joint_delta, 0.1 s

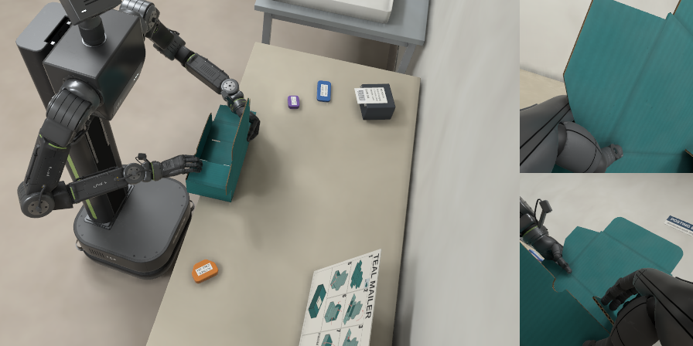R joints -24 36 -32 128 -44 -10 61, 350 -58 882, 57 42 -71, 59 39 71, 46, tips 14 11 105, 18 68 105, 4 71 105, -11 66 102, -23 67 92. L joints -3 33 -18 100 109 -23 -13, 480 124 882, 17 -93 -34, -97 -11 -20, 0, tips 17 -33 102, 17 -43 106, 2 -41 104, -10 -39 102, -23 -40 91. Torso joints 764. Base. Camera 794 -928 2373, -13 52 -84, 95 32 6

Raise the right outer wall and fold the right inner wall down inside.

R598573395529589367462490t499507499i500494499m500497499r500496500l500497500 L500498498496501498500501t502471483i498522488m502508496r501505498l500500500
